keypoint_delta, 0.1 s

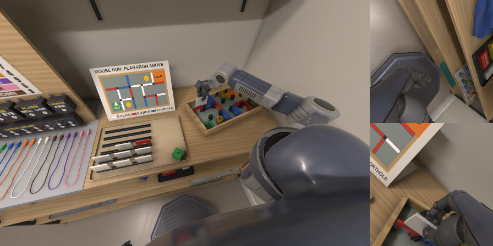R 97 468 539, 0 100 0, -42 0 91, 3, tips 15 37 125, 23 55 125, 6 55 125, -10 41 64, -22 39 57. L -256 780 -120, 87 14 47, 31 -90 -30, 96, tips 15 12 123, 21 -106 124, 4 -106 125, -13 -107 122, -28 -104 102. Base. Head -25 52. Camera 1466, 0 79 61, 100 0 0

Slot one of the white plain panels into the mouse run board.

R556500531499500505502500496t500503499i500499499m500499499r500500500l500500500 L500500500500500500500500500 B500500500
